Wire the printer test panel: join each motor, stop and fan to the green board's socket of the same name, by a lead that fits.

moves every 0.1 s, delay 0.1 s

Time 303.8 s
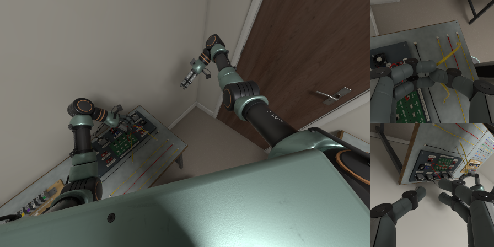C559 R499621383438571467489450414017t500482645i512517646m488517646e548580323 L430645333558581512543483411000t500505629i512497630m488497630e415620251

L515469525511512490500
R501499497 L518469527512512490500
L520470529512512490500
R501499497 L522472531513511490500
L525471532514511490500
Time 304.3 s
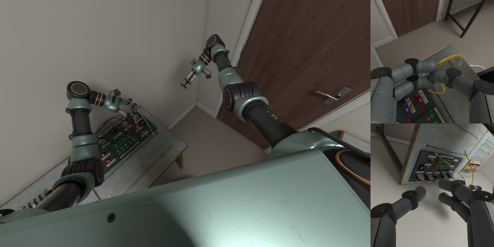C559 R500621383438571467489450414017t500482645i512517646m488517646e548581323 L438629347574566512519496402000t500505629i512497630m488497630e416613266

R502499497 L528470531514511491500
L529469528513511492500
L532467527513511491500
R501499497 L533467524513511491500
L534465522514511492500
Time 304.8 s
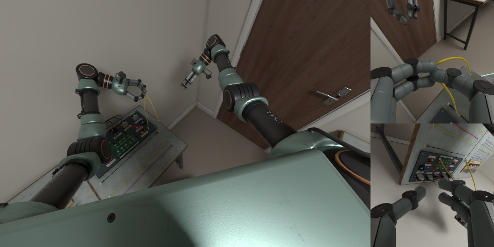C559 R500621383438571467489450414017t500482645i512517646m488517646e548581323 L453613363586550509500518402000t500505629i512497630m488497630e423601282

L536464520514511492500
R501498497 L536465516513510493500
L537464513513510493500
R501498496 L538463509514510493500
R501498496 L539463506513511494500
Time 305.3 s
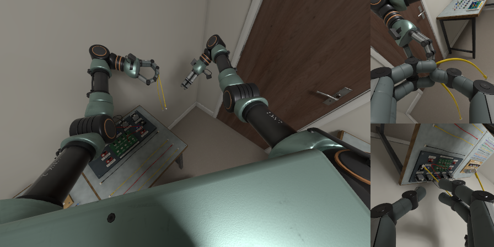C559 R500621383438571467489450414017t500482645i512517646m488517646e548582322 L471595373593536501485542410000t500505629i512497630m488497630e431586294

R501499497 L541463504513511494500
R501499497 L539466501512510495500
L525479499508506496500
L509491497
hold
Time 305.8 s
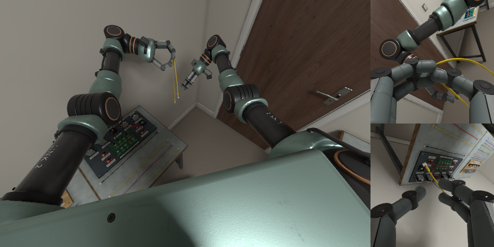C559 R500621382437571467489450414017t500482645i512517646m488517646e548583322 L490579376596528491475561424000t500505629i512497630m488497630e438570301

hold
hold
hold
L500499496
R501498497 L500498495
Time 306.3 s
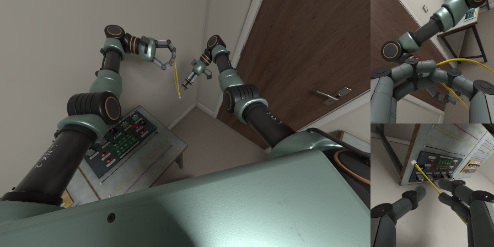C559 R500621382438571467489450414017t500482645i512517646m488517646e549583322 L490578376596527491476561425000t500505629i512497630m488497630e439570301

R501498497 L499499495
hold
hold
hold
hold
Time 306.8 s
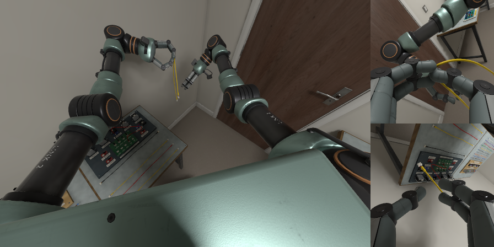C559 R501621382437571467489450414017t500482645i512517646m488517646e549583322 L490578375596527491476561425000t500505629i512497630m488497630e439571300

hold
hold
hold
hold
hold
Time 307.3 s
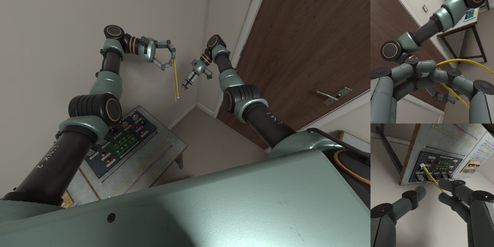C559 R501621382437571467489450414017t500482645i512517646m488517646e549583322 L490578375596527491476561425000t500505629i512497630m488497630e439571300

hold
hold
hold
hold
hold
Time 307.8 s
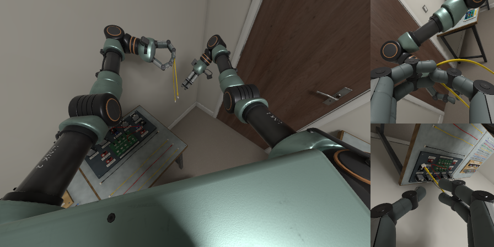C559 R501621382437571467489450414017t500482645i512517646m488517646e549583322 L490578375596527491476561425000t500505629i512497630m488497630e439571300

hold
R494510492502501496500t500499500i500501500m500501500
R487520487503501491500
R483525484503501490500
R484522485504502490500 L499498496
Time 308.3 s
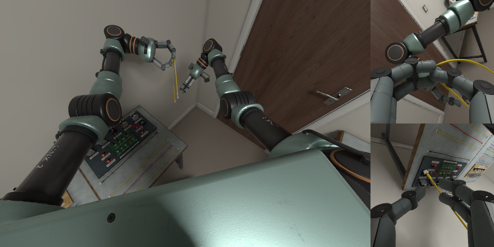C559 R497627379443576469484453413019t500482645i512518647m488517646e546588319 L490579375596527491476561425000t500505629i512497630m488497630e439571300

R485521484504503491500
R486518486504503492500
R486513490504503494500
R487509495503502496500
R487505500
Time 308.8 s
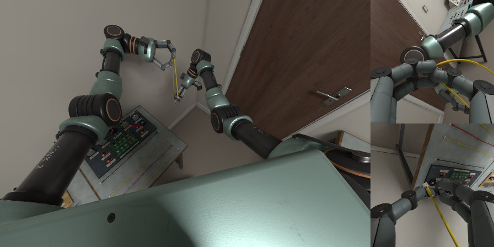C559 R490636374453585477474462411019t500481645i512518647m488518646e539598311 L490578375596527491476561425000t500505629i512497630m488497630e439571301

R487503503
R487500504
R488500503
R493500501
hold
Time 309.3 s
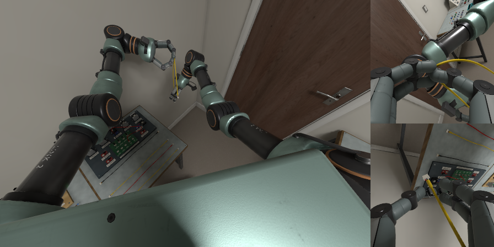C559 R484638376454586478474463411019t500481645i512518647m488518646e535594312 L490578375596527491476561425000t500505629i512497630m488497630e439571300

hold
hold
hold
hold
R500499499
R500499500
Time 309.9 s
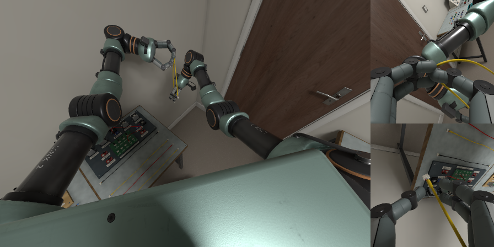C559 R484638376453586478474463411019t500481645i512518647m488518646e534594312 L490578375596527491476561425000t500505629i512497630m488497630e439571300

hold
R501498498
hold
hold
hold
